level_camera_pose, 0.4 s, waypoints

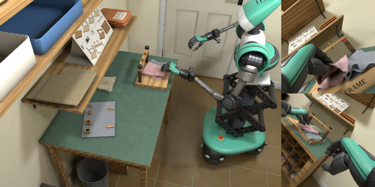R 428 1192 1847, -55 81 -18, -78 -58 -24, 29, tips 15 25 124, 21 69 125, 4 69 125, -12 70 122, -27 71 109. L 175 1205 1593, -78 52 35, 47 85 -23, 0, tips 15 -39 125, 22 -52 126, 4 -51 126, -12 -47 121, -28 -49 109. Base. Camera 1286, 0 67 74, 100 0 0
R607798712445581482422442476029t500500500i500500500m500500500r500500500l500500500 L544801648422552535547585477000t500500500i500500500m500500500r500500500l500500500 B500500500

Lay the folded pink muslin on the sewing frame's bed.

L544803648422552535547585476000t503476490i498515494m500506497l500499500
